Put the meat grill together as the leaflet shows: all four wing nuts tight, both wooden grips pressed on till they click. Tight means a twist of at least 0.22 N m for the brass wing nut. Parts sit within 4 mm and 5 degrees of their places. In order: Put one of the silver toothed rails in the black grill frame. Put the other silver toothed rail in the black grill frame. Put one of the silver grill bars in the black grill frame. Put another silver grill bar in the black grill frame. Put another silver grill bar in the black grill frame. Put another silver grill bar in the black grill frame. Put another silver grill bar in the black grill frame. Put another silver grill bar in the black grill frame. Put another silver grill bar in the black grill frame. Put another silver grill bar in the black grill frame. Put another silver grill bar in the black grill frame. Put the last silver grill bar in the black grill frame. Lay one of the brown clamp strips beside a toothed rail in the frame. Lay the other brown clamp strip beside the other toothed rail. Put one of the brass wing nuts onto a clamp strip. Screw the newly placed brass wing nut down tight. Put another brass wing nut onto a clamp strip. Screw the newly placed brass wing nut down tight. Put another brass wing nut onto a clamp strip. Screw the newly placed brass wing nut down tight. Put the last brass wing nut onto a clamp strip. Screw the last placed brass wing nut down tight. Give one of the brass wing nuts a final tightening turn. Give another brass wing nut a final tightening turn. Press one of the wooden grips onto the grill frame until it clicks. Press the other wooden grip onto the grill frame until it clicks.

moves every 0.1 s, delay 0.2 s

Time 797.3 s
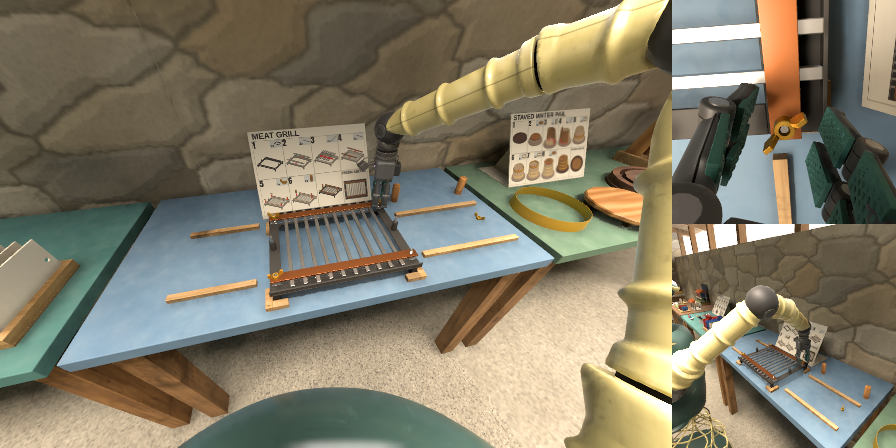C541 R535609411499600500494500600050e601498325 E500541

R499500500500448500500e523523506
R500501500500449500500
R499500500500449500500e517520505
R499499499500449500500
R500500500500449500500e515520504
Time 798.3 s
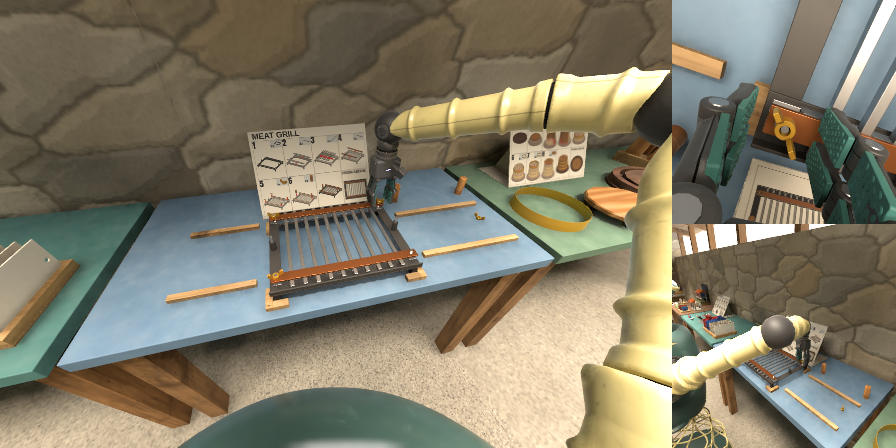C541 R535609411499600500411500454050e619520330 E500541

R500500499500449500500e509516503
R499500499500449500500
R500500500500449500500e507515503
R500500500500449500500
R500500500500448500500e505514503
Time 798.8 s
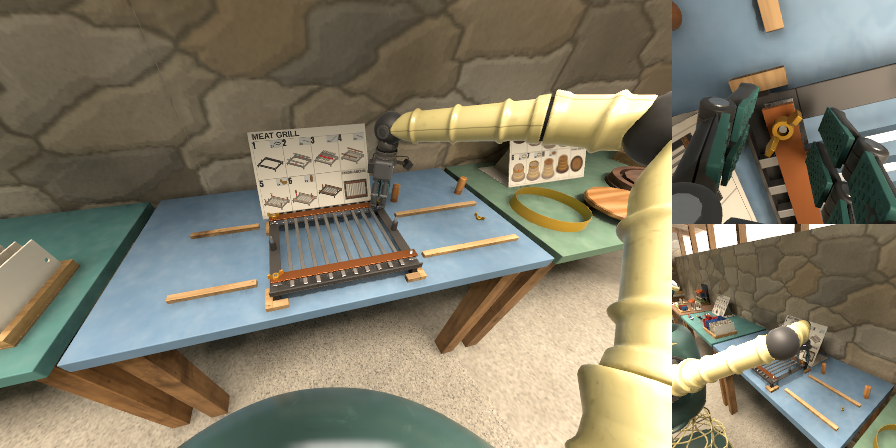C541 R535609411499600500488500401050e623528331 E500541

R499500500500448500500
R499500500500449500500e505514503
R499499500500449500500
R500500499500450500500e505513502
R500500499500450500500
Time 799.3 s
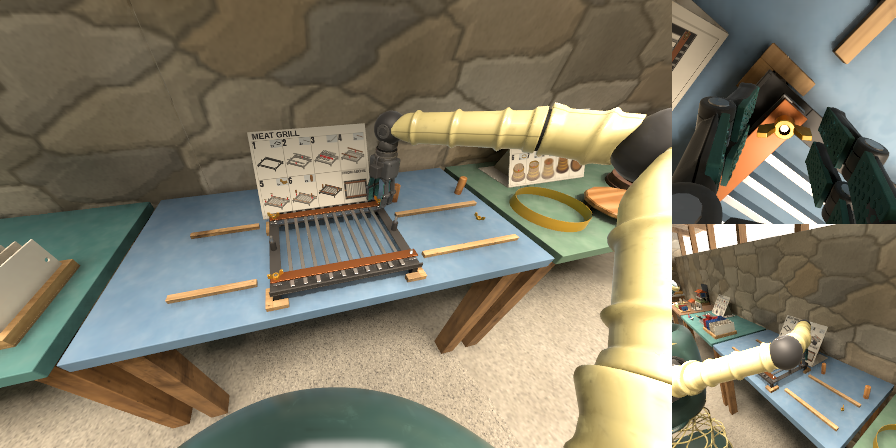C541 R535608411499600500577501436050e626535333 E500541

R500500500500449500500e503511502
R499499500500449500500
R499500500500449500500e503511502
R500500500500454500500
R500500500500473500500
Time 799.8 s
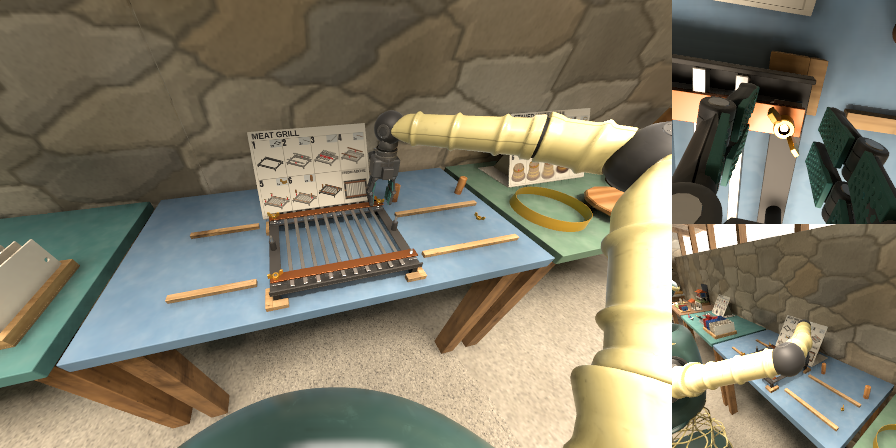C541 R535608411499600500596501528050e628541334 E500541

R500500500500492500500
R499499499500499500500
hold
R500500500500500500460
R500500500500500500460
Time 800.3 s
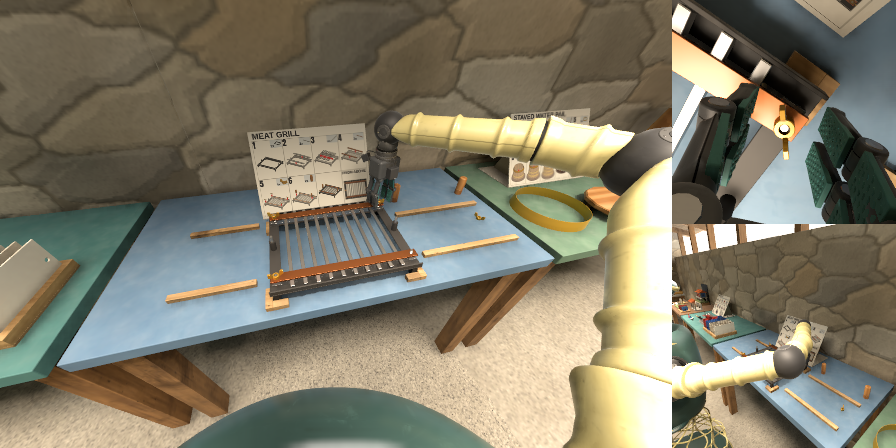C541 R535608411499600500586501551050e628542334 E500541

R500500500500500500460
R499499500500500500476
hold
hold
R500499499
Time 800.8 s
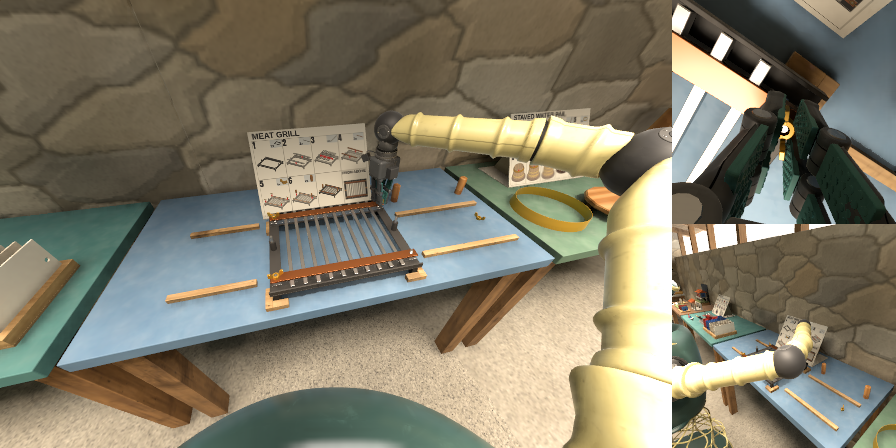C541 R535608411499600500586501551010e628542334 E500541

hold
R500499499500505500500
R500499499500525500500e499498500
R500499499500544500500
R500499499500551500500e498491498
R500499499500551500500
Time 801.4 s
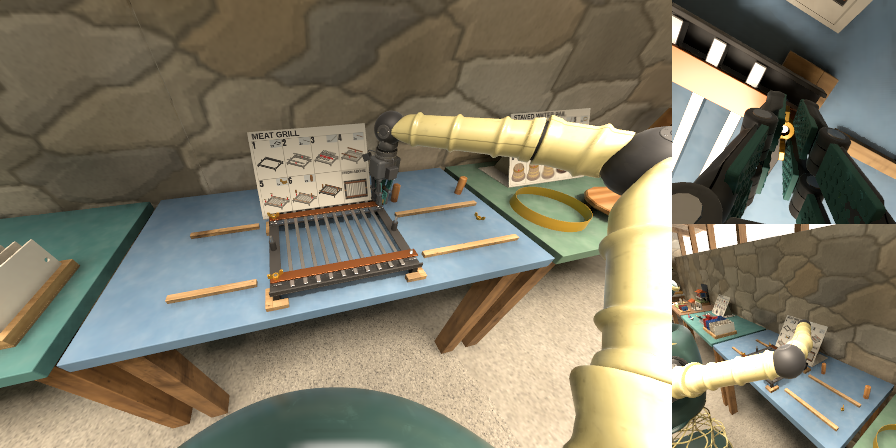C541 R535608411499600500596501527010e628540334 E500541

R500499499500552500500e497490498
R500499499500552499500
R500499499500552500500e496488498
R500499499500552500500
R500499499499552500500e494488499
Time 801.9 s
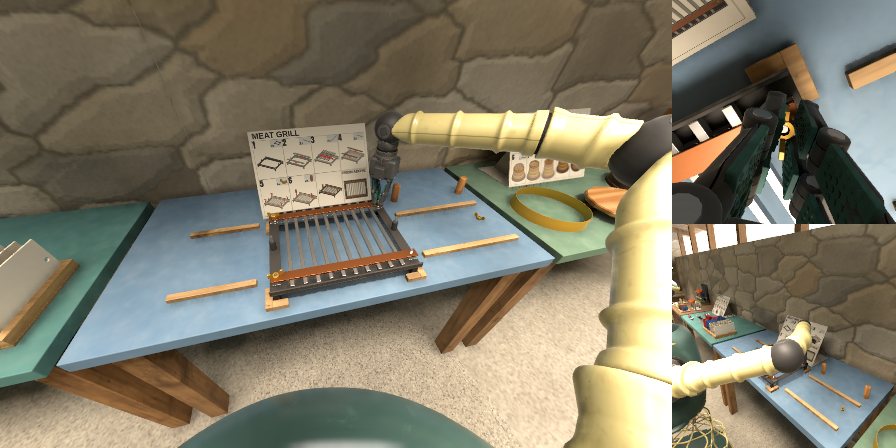C541 R535608411499600500582501442010e626536333 E500541

R500499499499552500500
R500499499500553500500e494488498
R500499499500552499500
R500499499499551500500e493486498
R500500499499551500500e493487498
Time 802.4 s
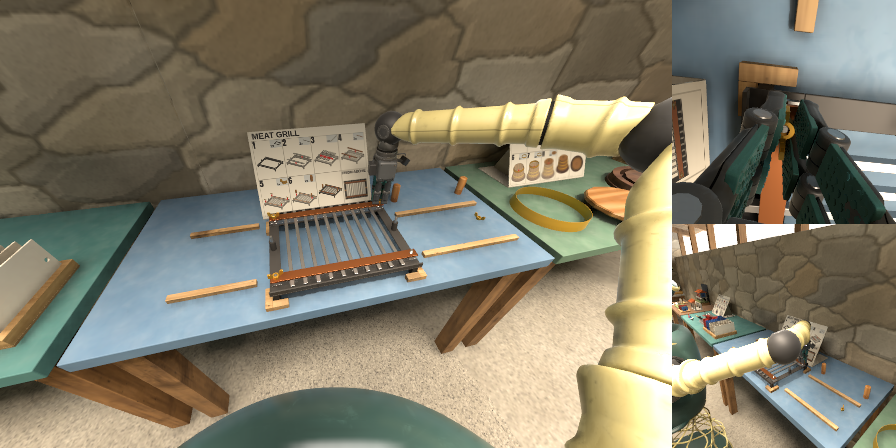C541 R535608411499600501485501401010e623527331 E500541

R500500499500552500500e492486498
R500500499500552500500
R500499499499551500500e490483497
R500499499499552500500e489484497
R499499499500552500500e488483497
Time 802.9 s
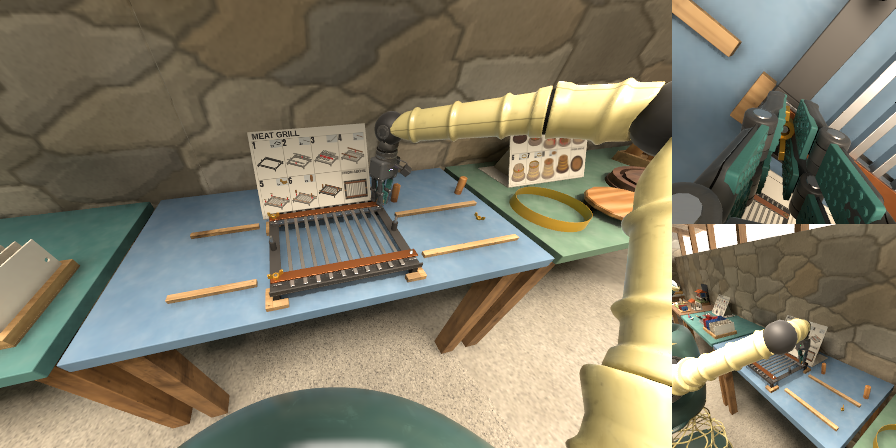C541 R535609411499600501409499458010e619519329 E500541

R499499499500552499500
R500499499499552500500e485481496
R500499499499551500500e485482496
R500499499499551500500e483481496
R499499499499552499500e481480496
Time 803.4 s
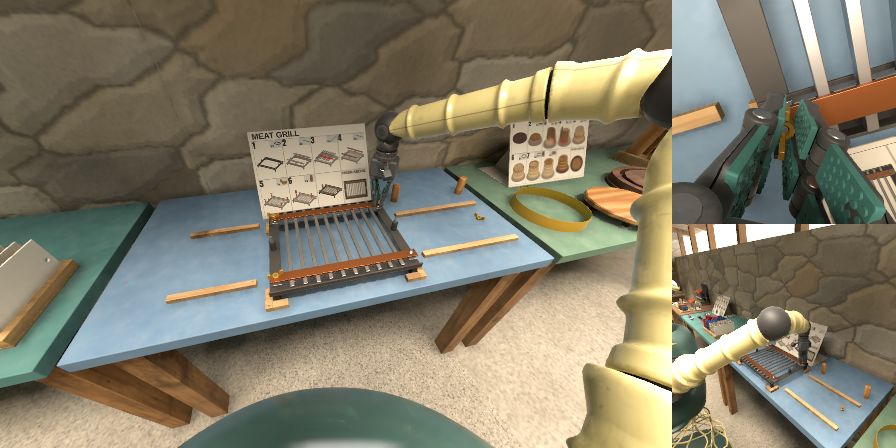C541 R535609411499600501416499554010e611509327 E500541

R499499499499552499500
R499499499500551500500e477479495
R499499499500552500500
R499499499500552500500e474479495
R499499499500552499500
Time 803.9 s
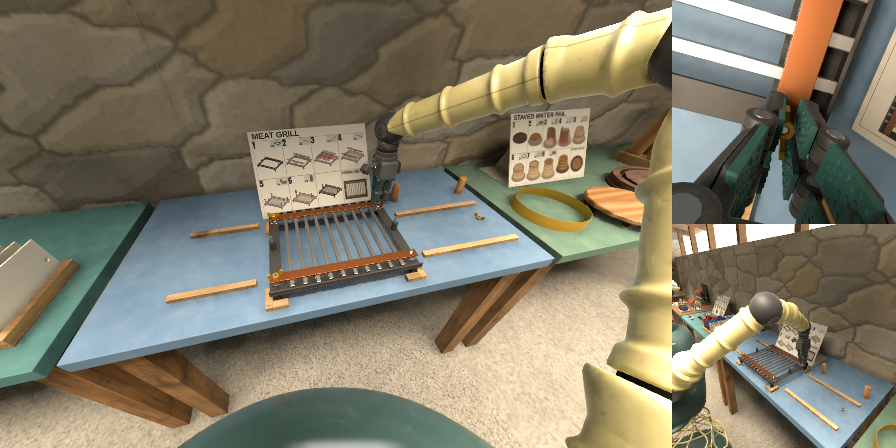C541 R535609411499600501499499600010e600497324 E500541

R499499499499546500500e472482495
R499499499499527500500
R499499499500508499500
hold
hold
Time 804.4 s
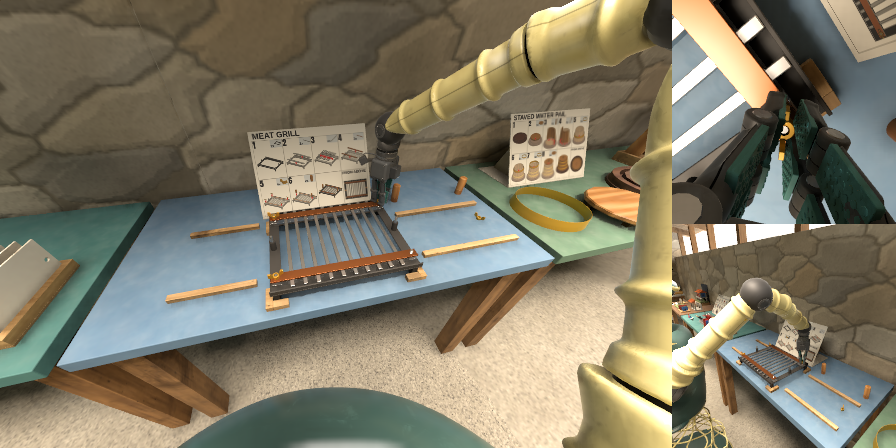C541 R535609411499600501567500574010e589490322 E500541

R499499499500500500540
hold
R500499500
hold
R500500500500494500500
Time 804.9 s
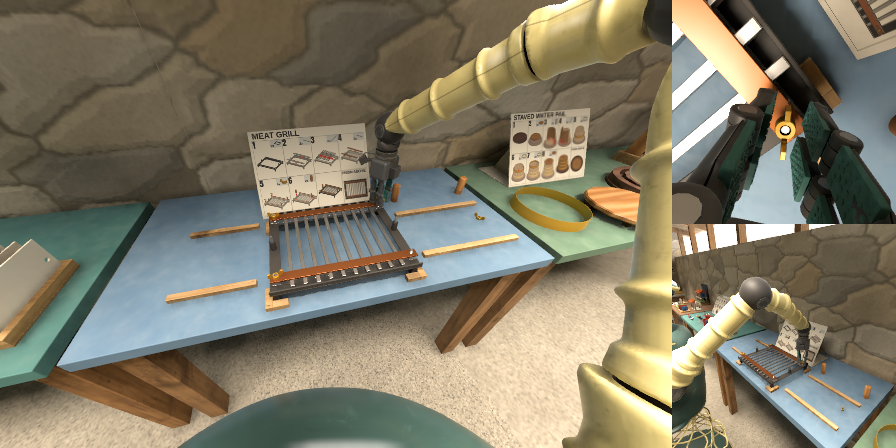C541 R535609411499600501568500574048e589490322 E500541

R500500500500475500500e516511504
R500500500500457499500e527519506
R500500500500450500500
R499500500500449500500e527521506
R499500500500450500500
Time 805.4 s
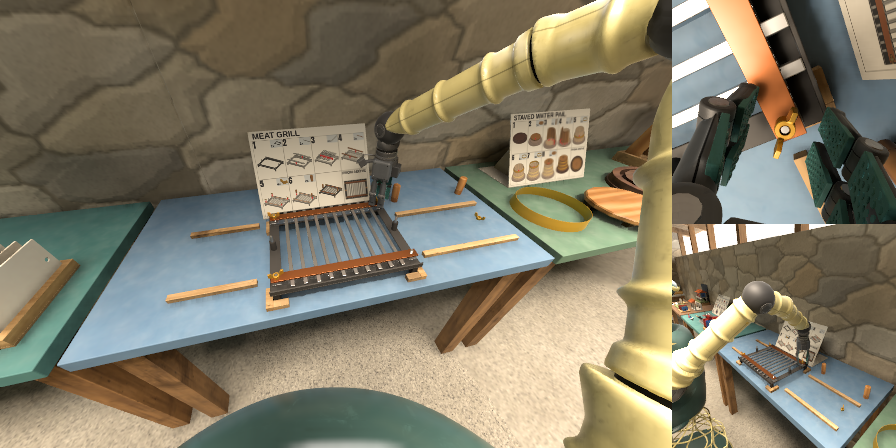C541 R535608411500600501528499596050e598496324 E500541

R500501500500449500500e523522506
R500500500500449500500
R500500499500449500500e519521505
R499500499500449500500
R500500500500450500500e516520505
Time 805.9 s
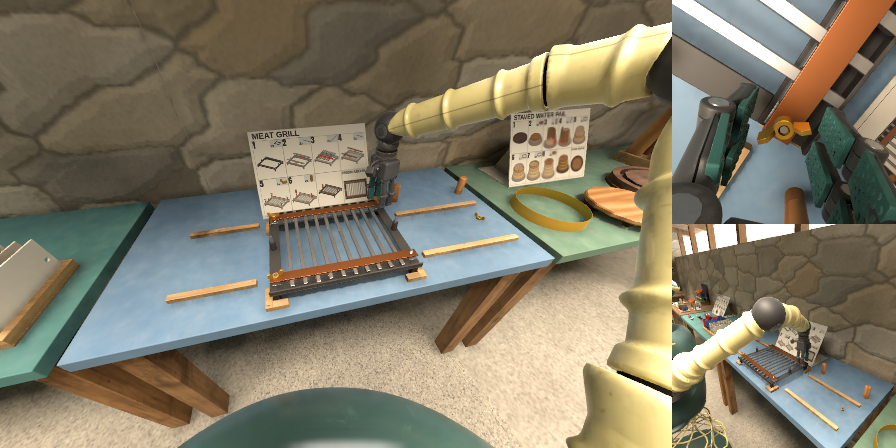C541 R535609411499600501444499583050e608505326 E500541

R499500500500449500500
R500500500500449500500e513520505
R500500500500448500500
R500501500500449500500e510518504
R499500500500449500500
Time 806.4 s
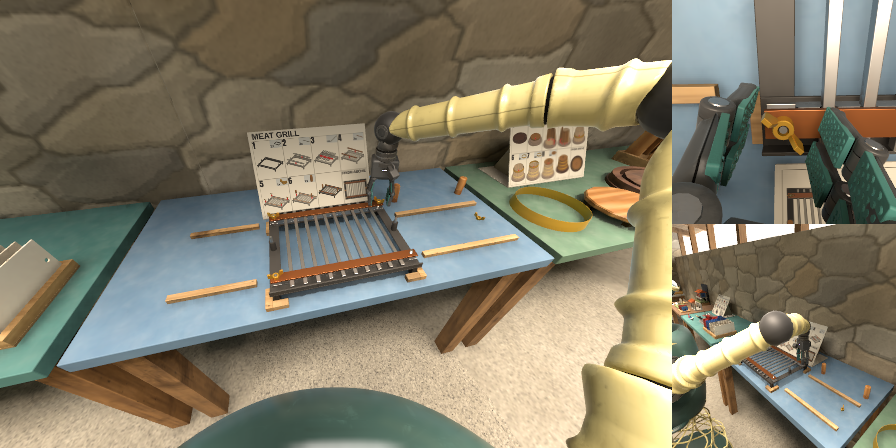C541 R535609411499600500401499489050e618518329 E500541

R499500500500449500500e509517504
R500499499500449500500
R500501499500449500500e508515503
R500500500500449500500
R500500500500449500500e506515503
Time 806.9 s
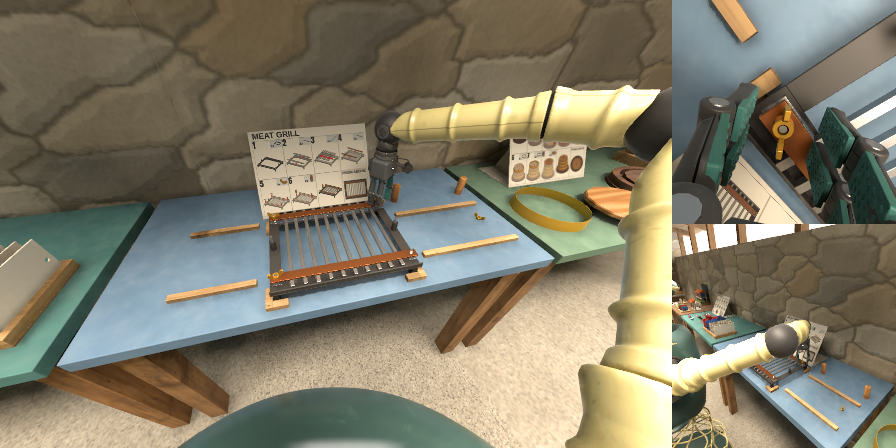C541 R535609411499600500455500411050e623527331 E500541

R499499500500449500500
R499501500500449500500e505514503
R499500500501449500500
R500500500500449500500e505513502
R500499500500450500500
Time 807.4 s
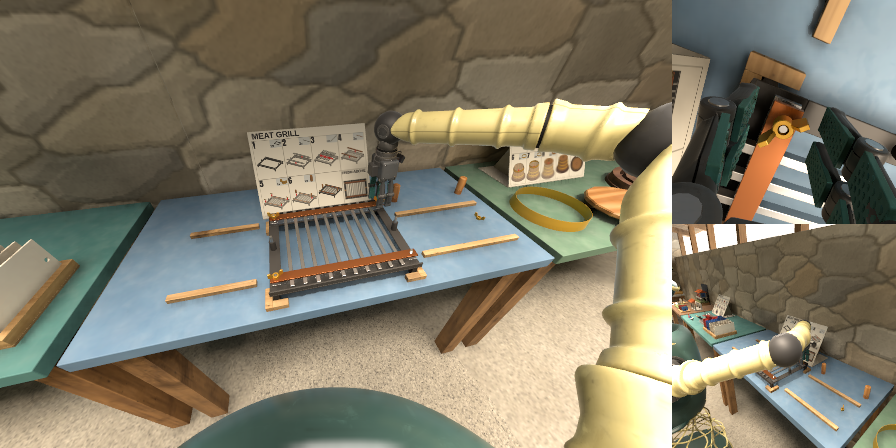C541 R535609411499600500550500413050e626534333 E500541

R500501500500449500500e504512502
R499500500500449500500
R499500499500449500500e503511502
R499499499500449500500
R500500500500454500500e503511502
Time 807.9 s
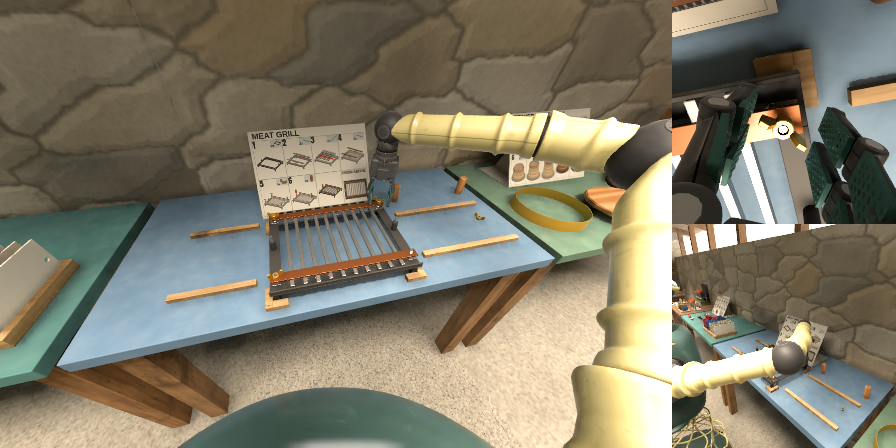C541 R535609411499600500600501494050e627540334 E500541

R500500500500473500500
R500501500500492500500
hold
hold
R500499500500500500460
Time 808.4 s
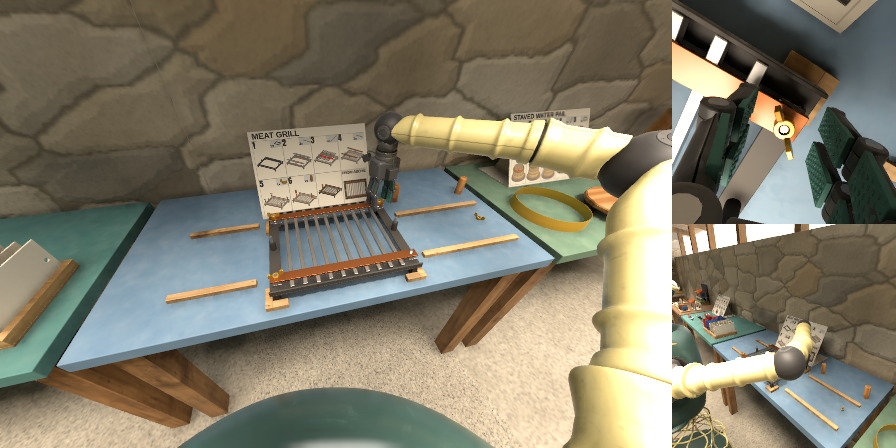C541 R535609411499600500589501546050e628543334 E500541

R500500500500500500460
R500500500500500500460
R499500500500500500468
hold
R500499499
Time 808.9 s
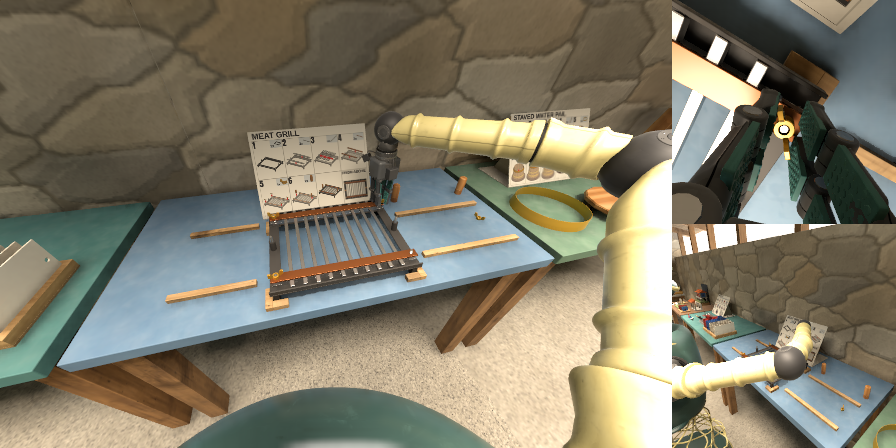C541 R535609411499600500589500546011e628543334 E500541

hold
hold
R500499499500505500500
R500499499500525500500
R500499499500543500500e498493499
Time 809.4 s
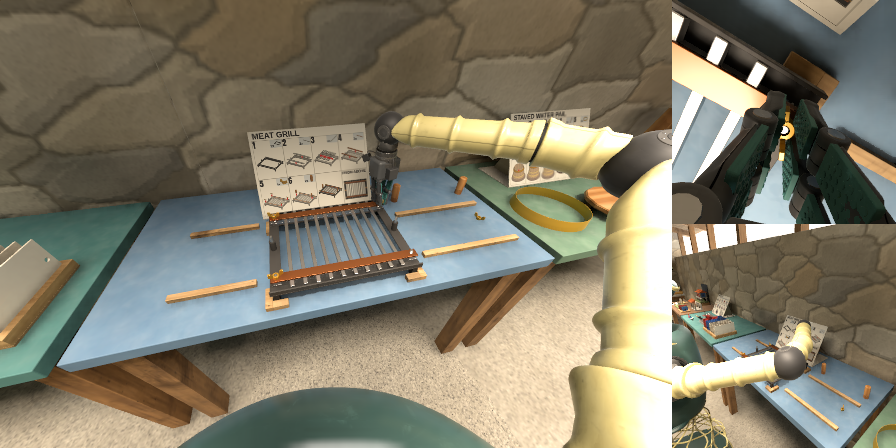C541 R535609411499600500590501543010e628543334 E500541

R500499499500550500500
R500499499500552500500e497489498
R500499499500552500500
R500499499500552500500e496489498
R500499499500552500500
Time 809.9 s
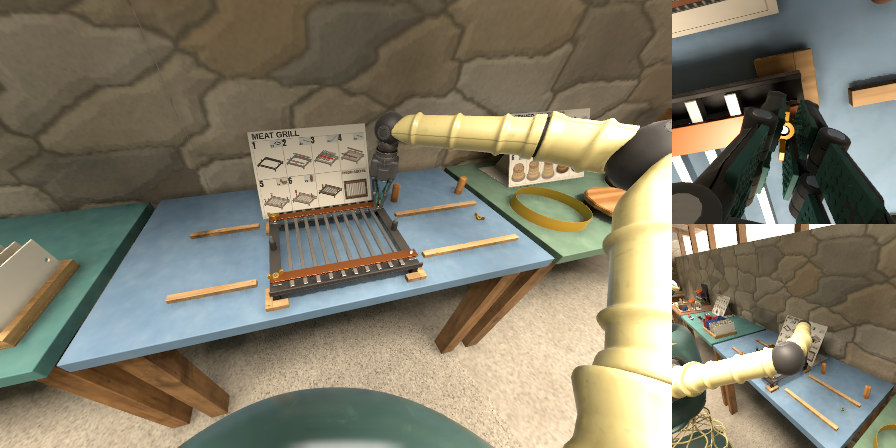C541 R535609411499600501590501456010e627537333 E500541

R500499499499552500500e495489499
R500499499499552500500
R500499499500552500500e495488498
R500499499500551500500
R500499499499551500500e494487498
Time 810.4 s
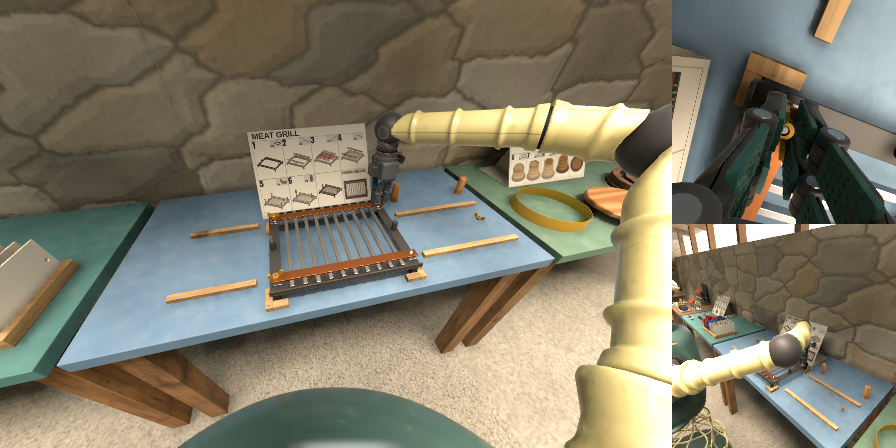C541 R535609411499600501512501401010e625531332 E500541

R500499499499552500500
R500499499499552500500e493486498
R500499499500552500500
R500499499500552500500e491485497
R499499499499551500500
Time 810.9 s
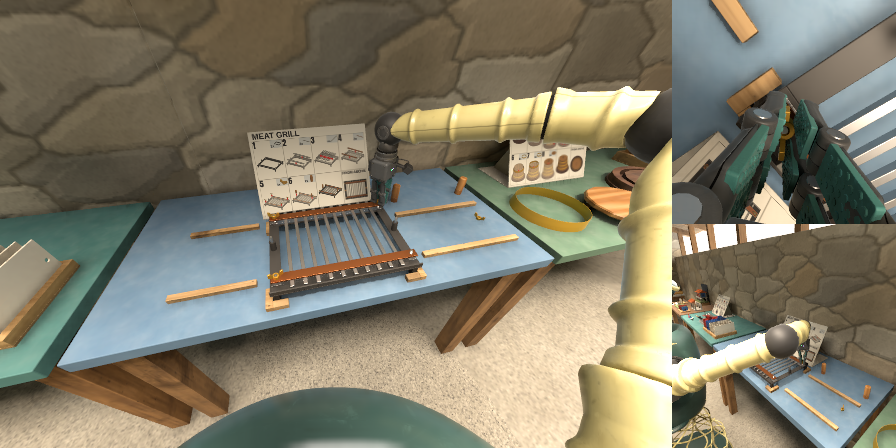C541 R535609411499600501430500428010e622525331 E500541

R500499499499552500500e490484497
R499499499499551500500
R500499499499551500500e488483497
R499499499499552500500e487483497
R500499499499552500500e485482496
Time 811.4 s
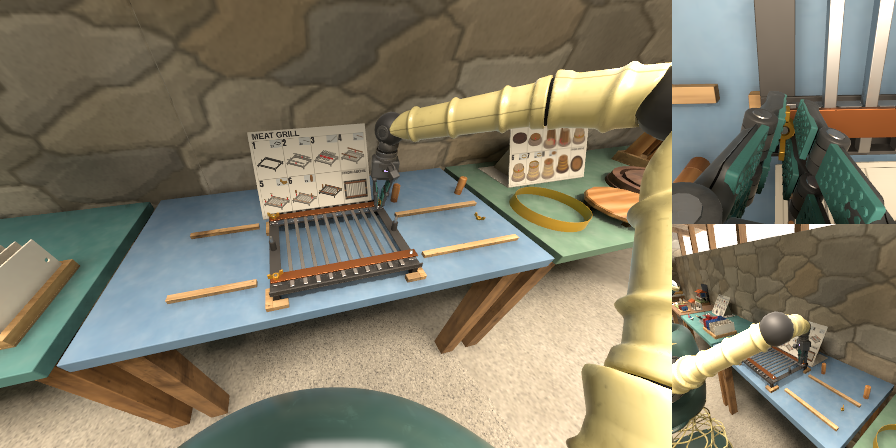C541 R535609411499600501404499528010e615514328 E500541

R499499499499551500500e483481496
R499499499499550500500e482481496
R499499499499551500500e480480496
R499499499499552500500e479480495
R499499499499551499500e477480495
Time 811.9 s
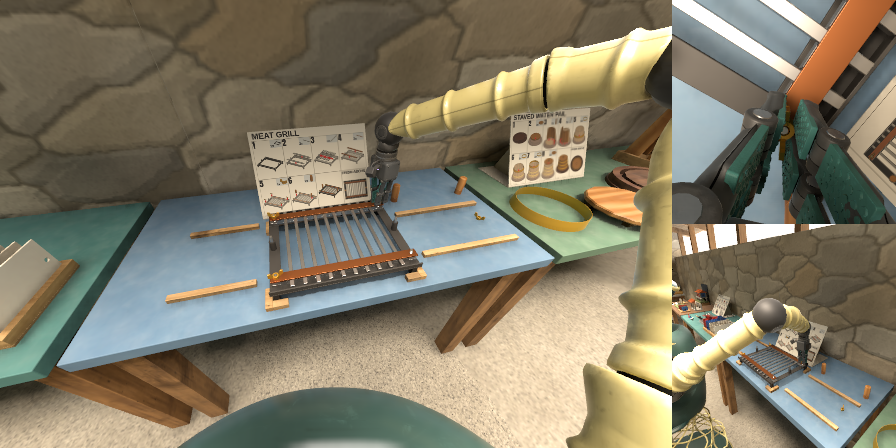C541 R535609411499600501471499596010e606503326 E500541

R499499499499551499500
R499499499500551500500e472478494
R499499499500546500500
R499499499500527500500e484489497
hold
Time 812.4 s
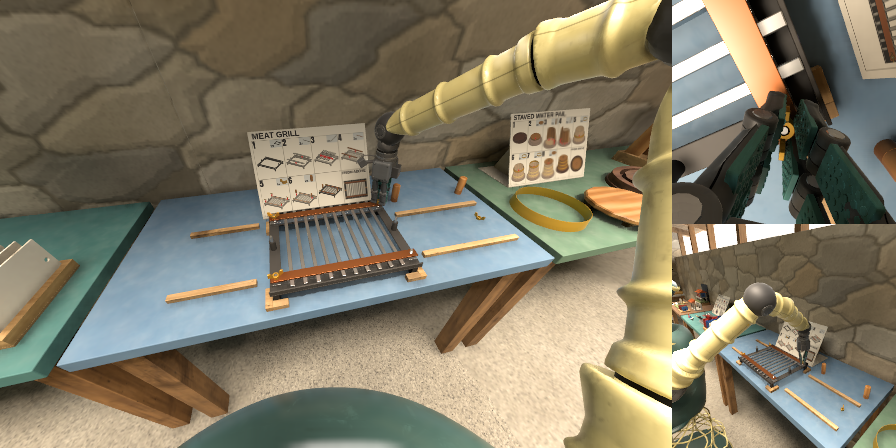C541 R535609411499600501561500579010e592492323 E500541

hold
R499499499500500499540
hold
hold
hold
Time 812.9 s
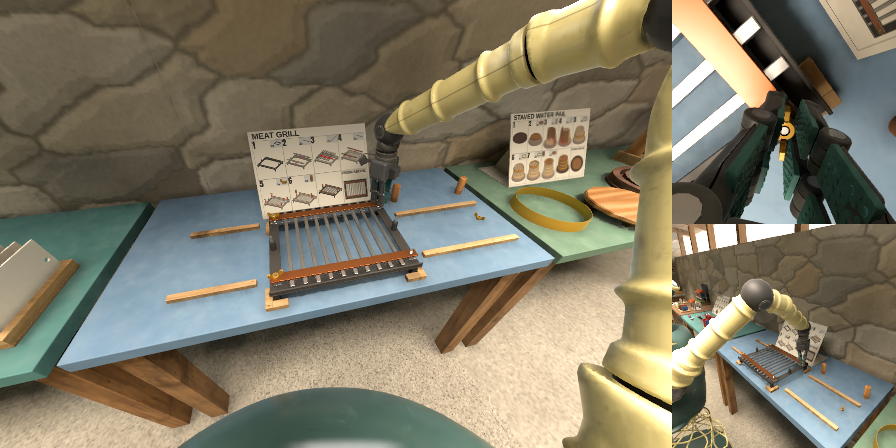C541 R535609411500600501567500574029e591491323 E500541

hold
R500499500500486500500
R500499500500465500500e523515505
R501501500500453500500
R501501500500449500500e528523506
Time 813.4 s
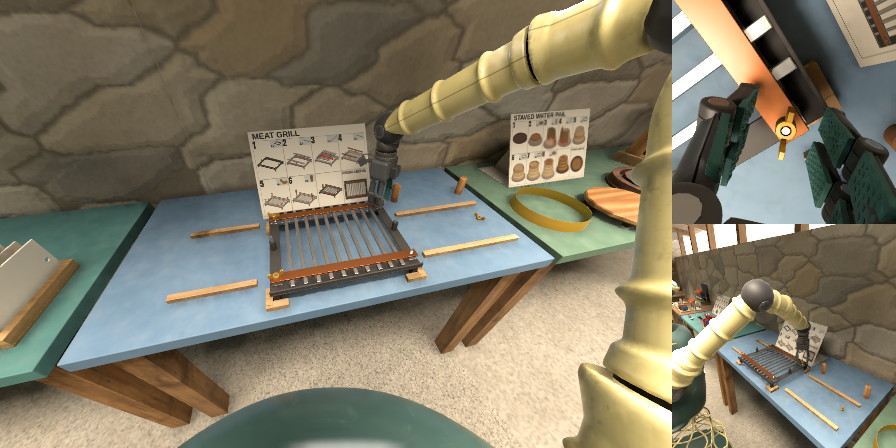C541 R535609411500600501547499589050e595494324 E500541

R499500500500449500500
R499500500499449500500e523522506
R500500500500449500500
R500501500500449500500e520521505
R499500499500449500500
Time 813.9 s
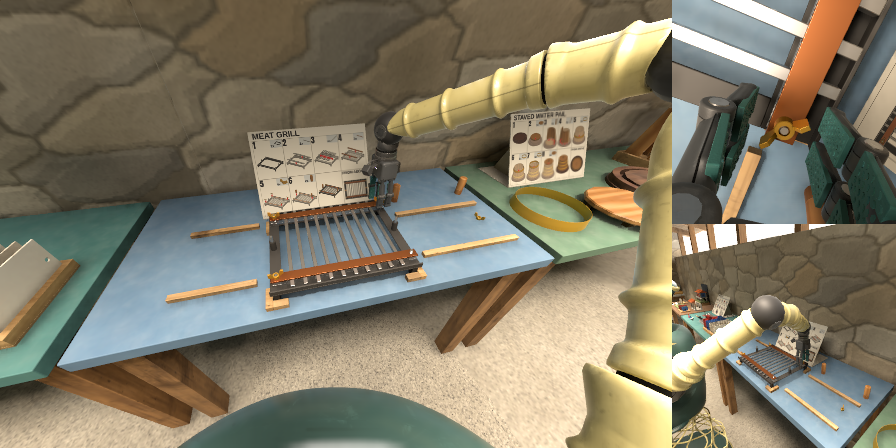C541 R535609411499600501452499588050e608505326 E500541

R500500500500449500500e516521505
R500500500500448500500
R500500500500449500500e513519504
R499500500500450500500
R499500500500449500500e510518504
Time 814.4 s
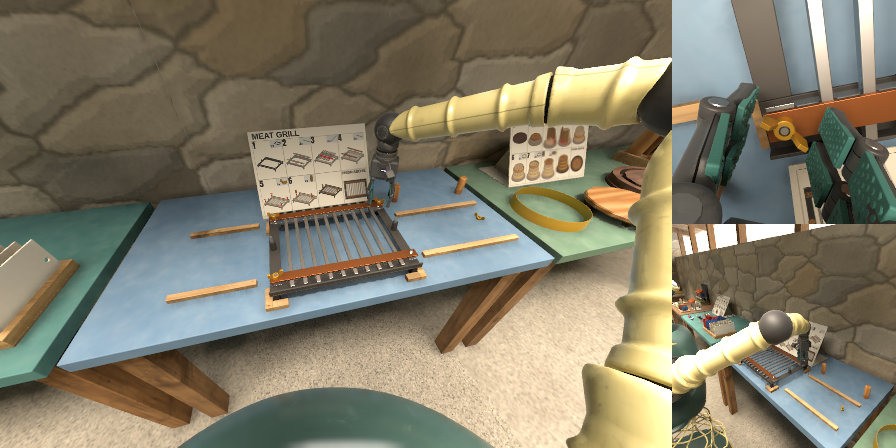C541 R535609411499600501401499517050e615514328 E500541

R499499500500449500500
R500500500500449500500e509517504
R500500499500449500500
R500501499500449500500e508516503
R500500500500449500500
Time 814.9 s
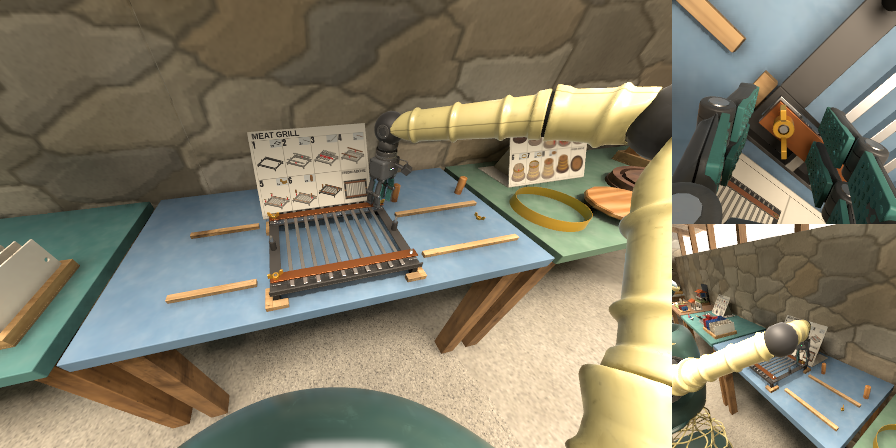C541 R535609411499600500439499421050e622525331 E500541

R500500500500449500500e506514503
R499499500500449500500
R499500500500450500500e505513503
R499500500501449500500
R500501500501449500500e505513502
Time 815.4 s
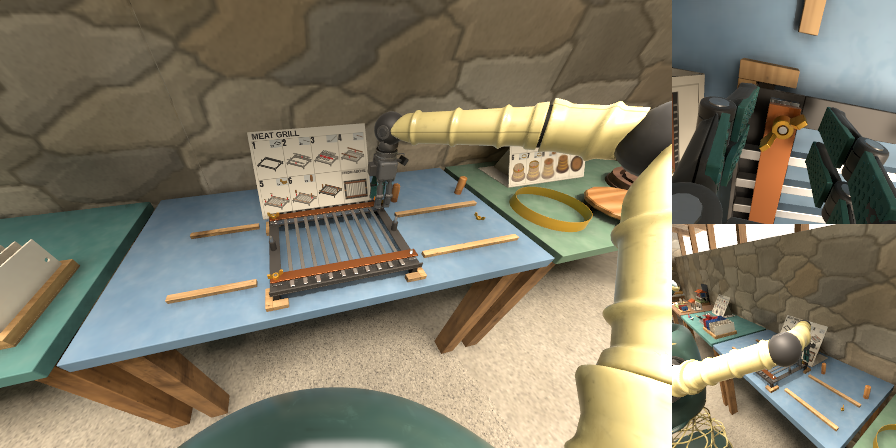C541 R535609411499600500532500405050e625533332 E500541

R500500500500449500500
R500500500500449500500e504512502
R499499500500449500500
R499500499500448500500e503511502
R499500499500449500500e504513502
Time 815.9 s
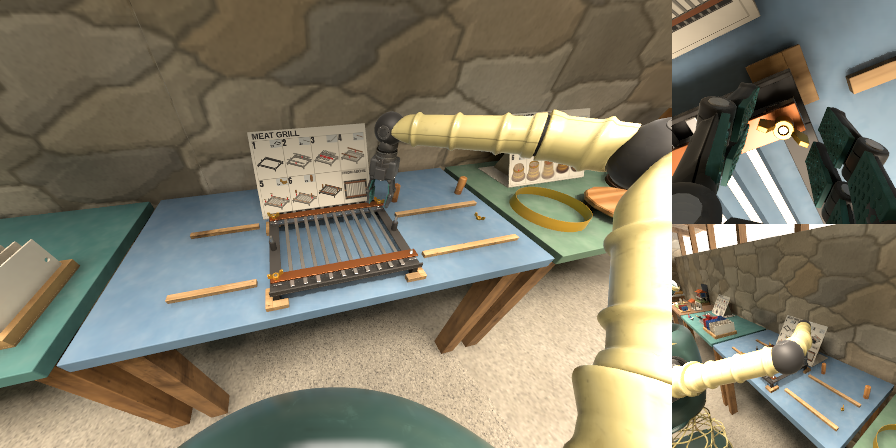C541 R535609411499600500597501474050e627539333 E500541

R500500500500449500500
R500500500500463500500e502507501
R500500500500484500500
hold
hold
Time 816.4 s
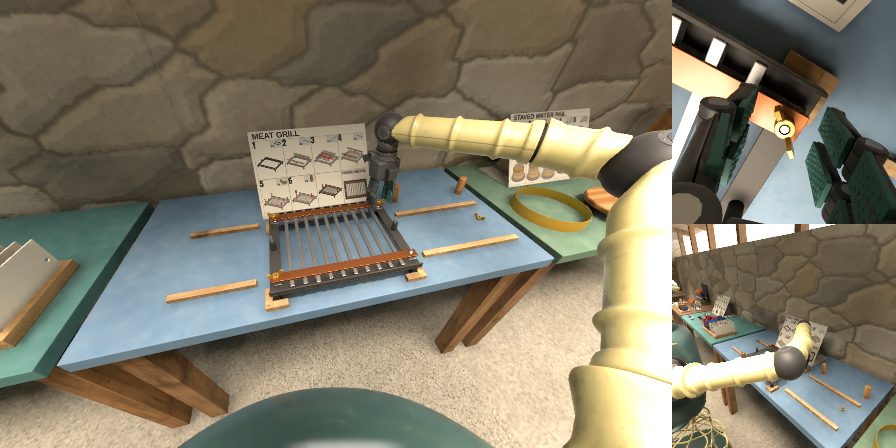C541 R535609411499600500589501546050e628543334 E500541

R499499500500500500460
R499499500500500500460
R500500499500501500460
R500500499
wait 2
R499500500500500500464
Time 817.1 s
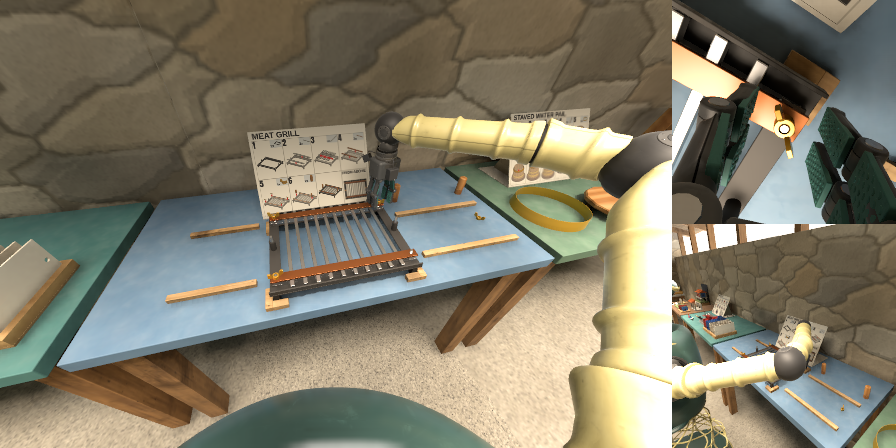C541 R535609411499600500589501546045e628543334 E500541

hold
hold
hold
hold
R500500499500513499500
R500500499500533499500e498494499
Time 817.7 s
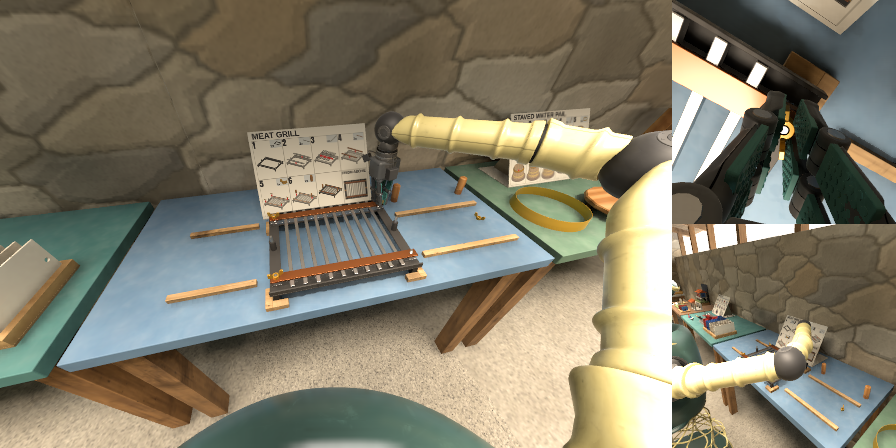C541 R535609411499600500589501546010e628543334 E500541

R500500499500545500500
R500500499500548500500e497491499
R500500499500550500500
R500500499500550500500e497491499
R500500499499550500500
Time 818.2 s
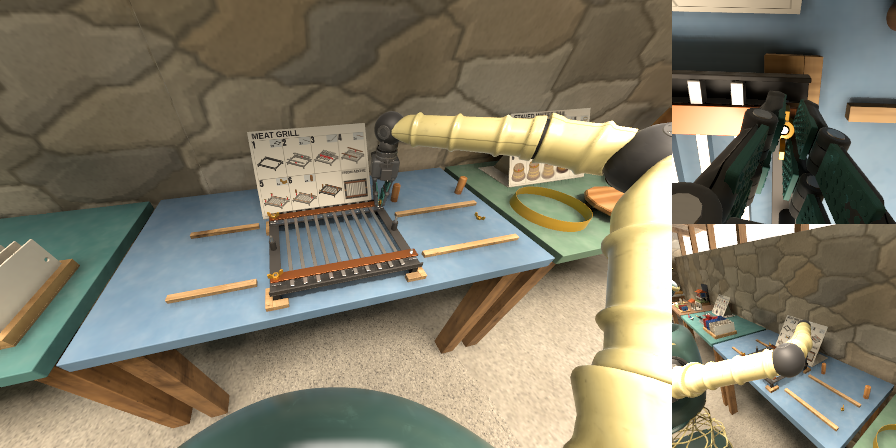C541 R535609411499600501598501478010e627538333 E500541

R500500499499549500500e496490499
R500500499500549500500
R500500499500550500500e495488498
R500500499499549500500e495490499
R500500499499549500500
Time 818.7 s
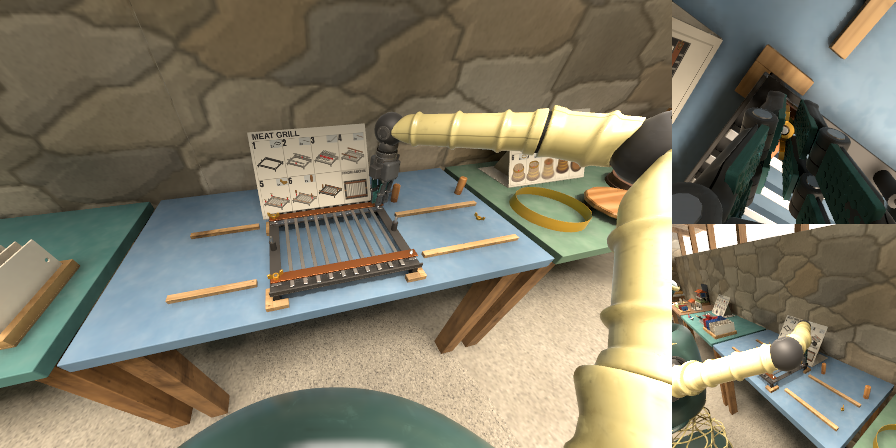C541 R535609411499600501548501412010e626534332 E500541

R500500499499549500500e494488498
R500500499499550500500e495490498
R500500499500550500500
R500500499500549500500e493486498
R500500499499537500500
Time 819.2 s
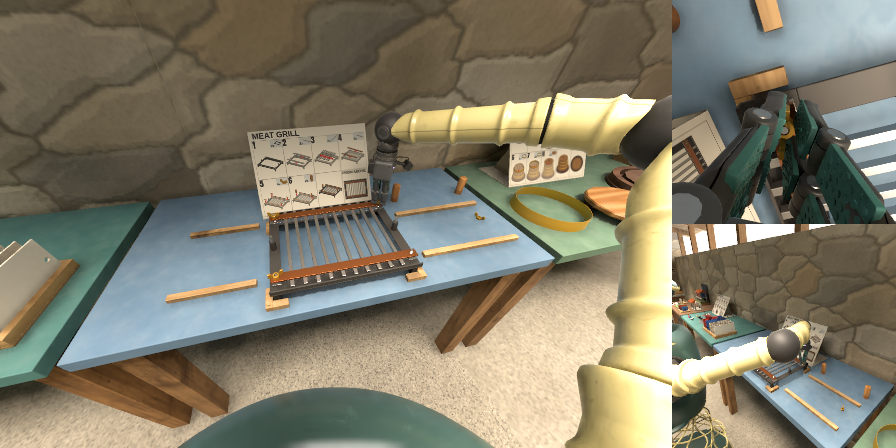C541 R535609411499600501450500414010e622526331 E500541

R500500499499518500500
hold
hold
R500500499500525499500e495493499
R500500499500547500500
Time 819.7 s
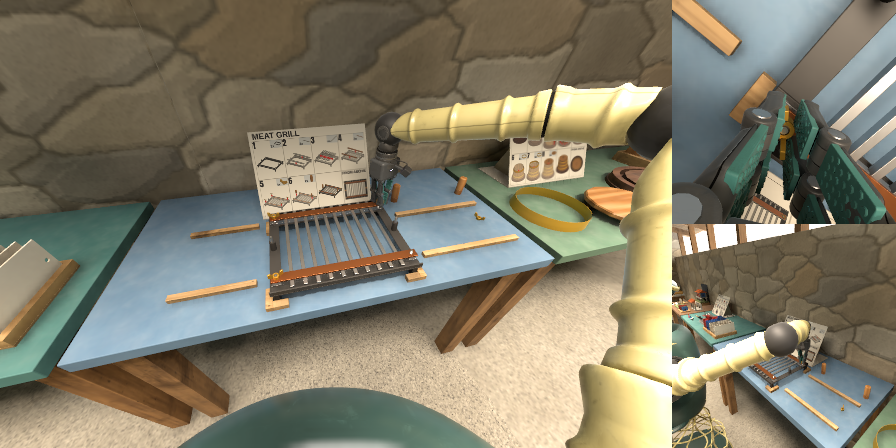C541 R535609411499600501420499440011e621523330 E500541

R499500499499554500500e490484497
R499500500499551500500
R500500500500532500500
R500500500500513499500
hold
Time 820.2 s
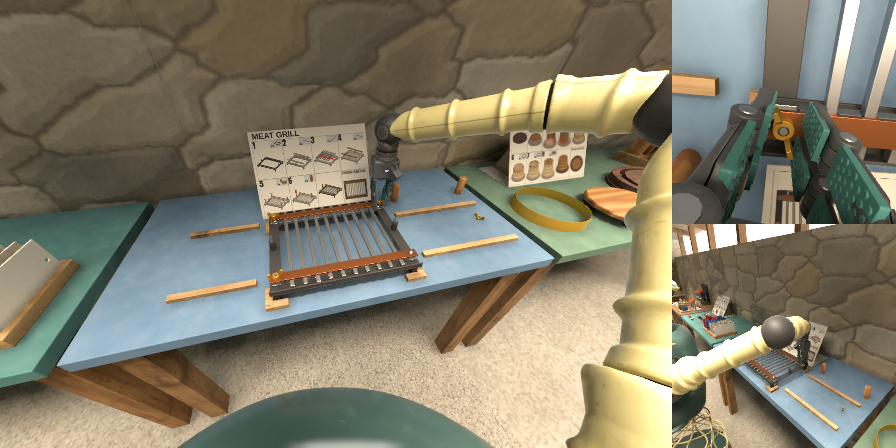C541 R535609411499600500401499510027e617516329 E500541

R500500500500503500500
R500500500500503500522
hold
hold
hold
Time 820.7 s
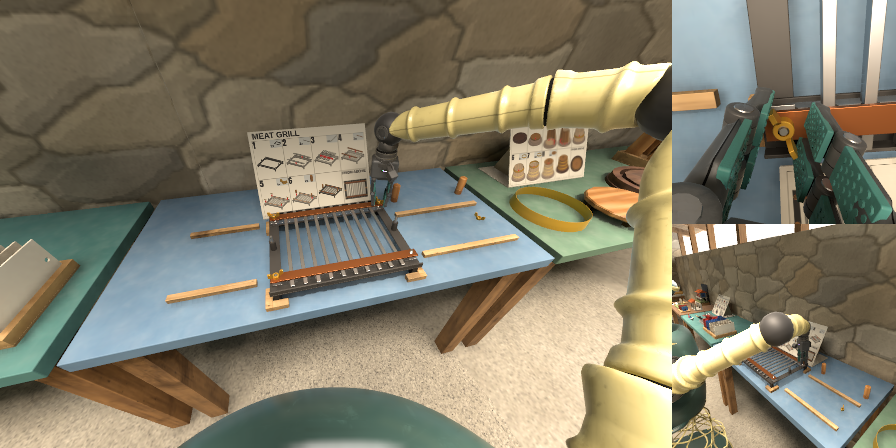C541 R535609411499600500401499515036e616516329 E500541

R499497500
R499487500e502498497
R502476500500499500490e505495493
R517473499500496500500e513495488
R532478498500493500500e523499483
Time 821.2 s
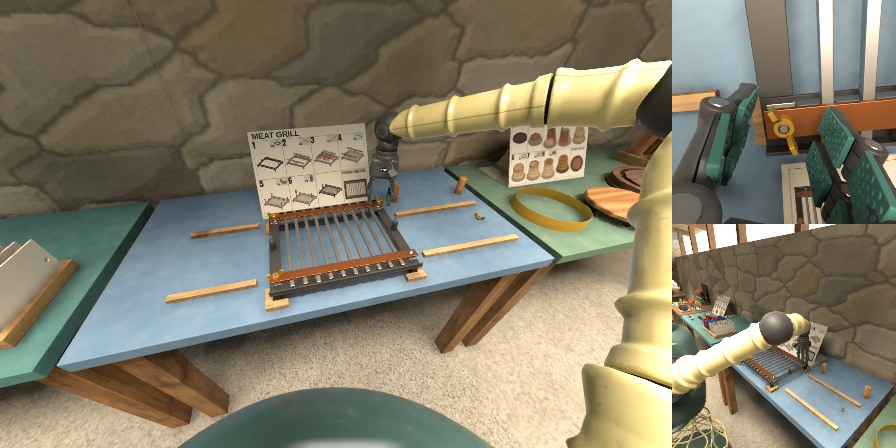C541 R535605411499600500401499516049e617514327 E500541

R545488498500491500500e530505481
R551497499500489500500e533510480
R553500499500489500500e533513480
R553500498499489500500e532513479
R553500498500489499500e529512479
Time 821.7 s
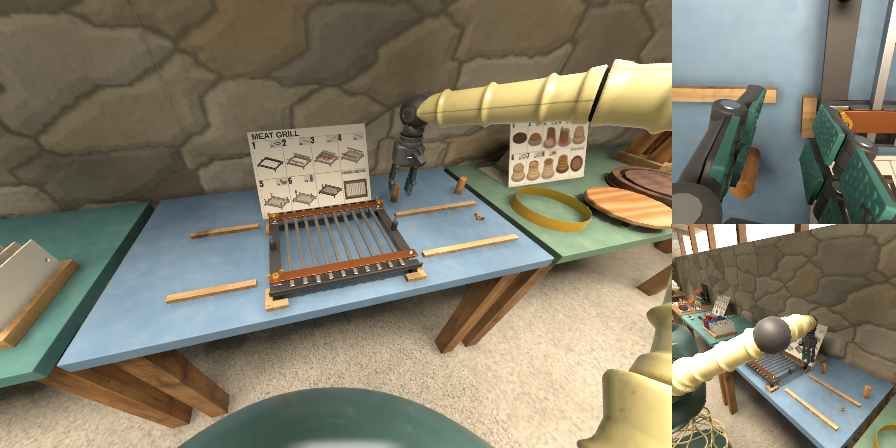C541 R557598411499600501400499500040e633518317 E500541

R552500498500489499500e527513479
R553500498500488499500e526515480
R553500498500488499500e525514480
R553500498500489500500e523514480
R552499498500489500500e520513481
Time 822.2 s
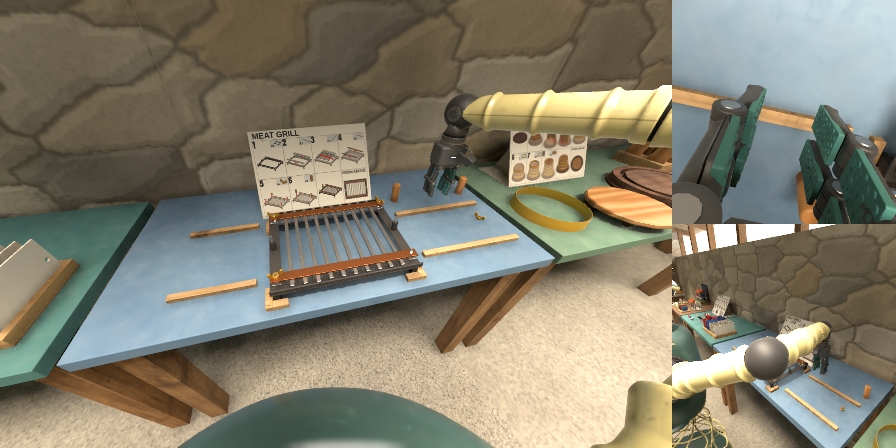C541 R587598410499600501402499478040e649526305 E500541

R552499499500489499500e518513482
R552499499500489499500e517514484
R552501498500489499500e516513484
R549504498500490499500e513512486
R533518499500493499500e509513493
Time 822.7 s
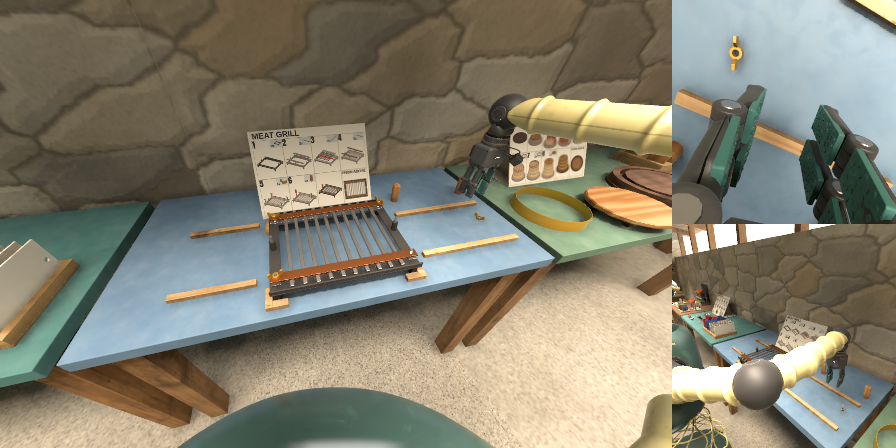C541 R616598409499600501409499458040e660533295 E500541

R514532500e506513499
R503533501500499499500e503511502
R500526500
R499513499
R499504499
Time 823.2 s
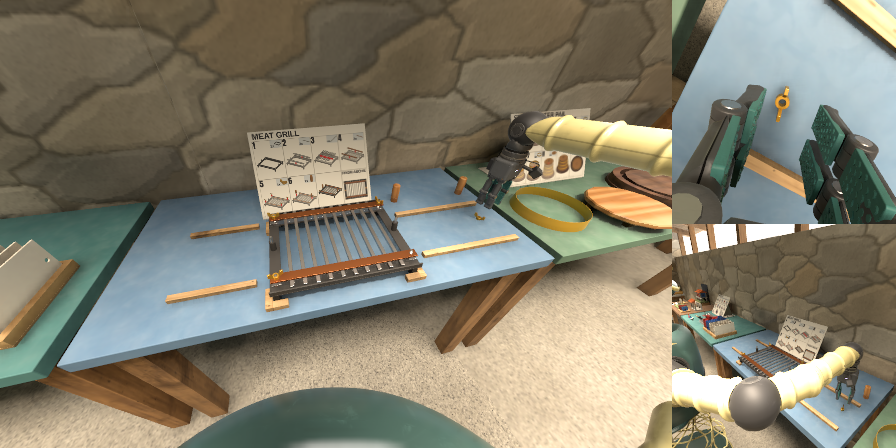C541 R629611409499600501414500450040e663540293 E500541

hold
hold
R498511501
R497522502
R498525502
